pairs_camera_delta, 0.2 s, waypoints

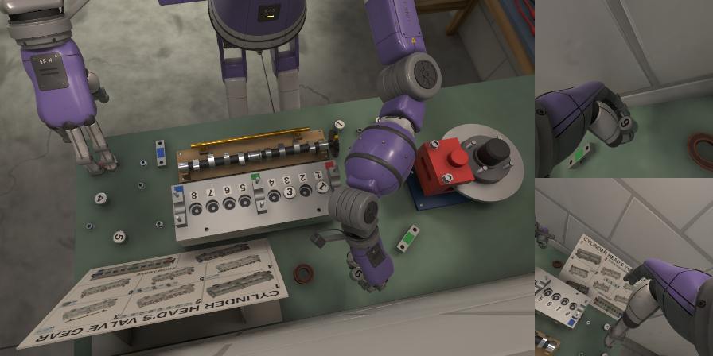R -241 -70 523, -3 36 93, 18 92 -35, 96, tips 15 -12 123, 23 106 124, 6 106 125, -9 40 66. L 202 210 785, -3 37 93, -62 -73 27, 23, tips 15 -28 124, 24 -66 125, 6 -65 125, -10 -42 57. Base. Camera 868, 3 -36 -93

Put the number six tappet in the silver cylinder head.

R: position x=+0 y=+0 z=+0 thumb thumb_x=+0 thumb_y=+0 thumb_z=+0 index index_x=-1 index_y=+0 index_z=+0 middle middle_x=+0 middle_y=+0 middle_z=+0 ring ring_x=+0 ring_y=+0 ring_z=+0 | L: position x=-40 y=-32 z=-25 rotation rx=+0.4 ry=+1.0 rz=+2.3 grip=-15 thumb thumb_x=+2 thumb_y=-17 thumb_z=-4 index index_x=-1 index_y=+9 index_z=-2 middle middle_x=+0 middle_y=+7 middle_z=-2 ring ring_x=+0 ring_y=-1 ring_z=-1 | base forward=+0 left=+0 turn_left=+0.0
